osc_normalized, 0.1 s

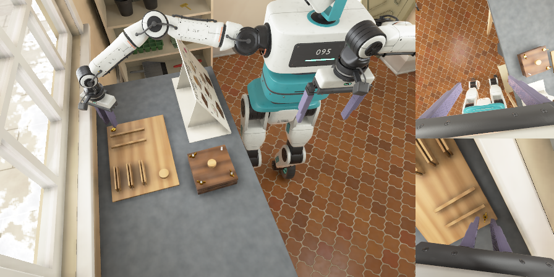R 109 -803 884, 0 0 -100, -45 -89 -1, 30. L 368 -57 1165, 0 0 -100, 0 -100 0, 128. Base. Camera 832 -431 1769, -56 4 -83, 8 100 -1

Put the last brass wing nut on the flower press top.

[0.000, 0.000, 0.000, 0.000, 0.000, 0.000, 0.53, 0.000, 0.000, 0.000, 0.000, 0.000, 0.000, -1.00, 0.000, 0.000, 0.000]
